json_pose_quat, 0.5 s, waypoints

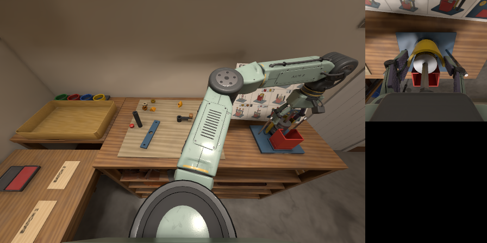R 616 -473 919, -1 1 -100, -2 -100 -1, 80. Base. Head 0 49. Camera 234 0 1338, 66 0 -75, 0 -100 0
{"arm": {"position": [0.616, -0.473, 0.919], "rotation": [0.004, -1.000, 0.008, 0.006], "gripper": 0.080}, "base": [0.000, 0.000, 0.000], "head": [0.002, 0.848]}

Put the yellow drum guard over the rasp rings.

{"arm": {"position": [0.617, -0.472, 0.922], "rotation": [0.005, -1.000, 0.008, 0.005], "gripper": 0.070}}
